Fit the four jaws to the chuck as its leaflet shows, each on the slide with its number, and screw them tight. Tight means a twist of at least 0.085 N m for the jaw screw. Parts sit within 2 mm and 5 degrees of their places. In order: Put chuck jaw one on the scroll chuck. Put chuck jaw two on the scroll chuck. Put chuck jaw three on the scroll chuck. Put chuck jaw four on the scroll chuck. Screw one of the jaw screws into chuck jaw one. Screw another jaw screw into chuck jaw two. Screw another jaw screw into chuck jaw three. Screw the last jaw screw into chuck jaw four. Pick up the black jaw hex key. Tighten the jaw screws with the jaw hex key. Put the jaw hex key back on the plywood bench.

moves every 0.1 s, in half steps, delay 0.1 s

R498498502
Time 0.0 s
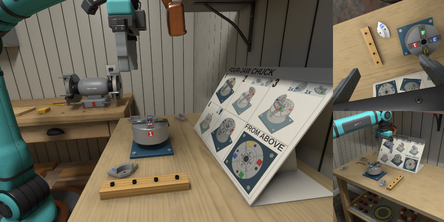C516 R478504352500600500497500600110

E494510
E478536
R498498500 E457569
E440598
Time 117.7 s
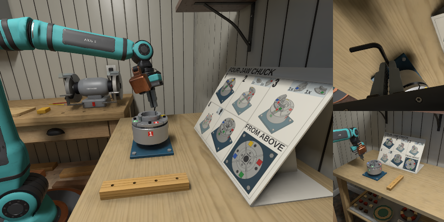C516 R483544421520597486592477469005

R450434419562534477500
R455442415559532476500
R465456414555532475500
R469466415554530476500
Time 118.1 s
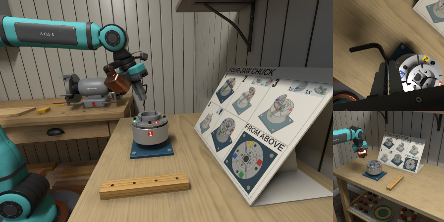C516 R475533407534592517580481443005

R476478413552528475500
R479488412550526478500
R483500416547524480500
R487518433538520483500
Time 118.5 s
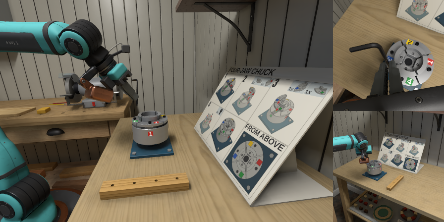C516 R471529391551577538567492426005

R491530450526514488500
R493534474513508493500
R496528489
R497518498
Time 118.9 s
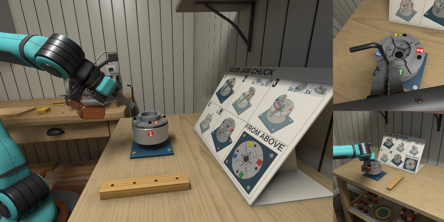C516 R470534383559567545560500420005

hold
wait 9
R499498502
hold
hold
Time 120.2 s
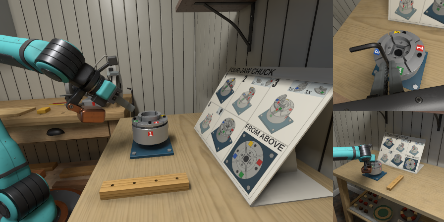C516 R470536383560567545560500420005

hold
R498504503
R499508504
R498508503
R497504500
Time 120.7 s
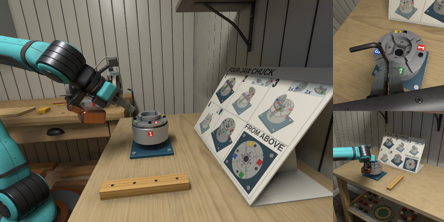C516 R470537384560567544560500420005

R498502499
hold
R502500501
R500500503
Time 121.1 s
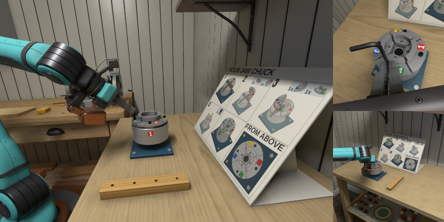C516 R470538383560567545560500420005

R498498503
R495498504
R494498501
R496500499
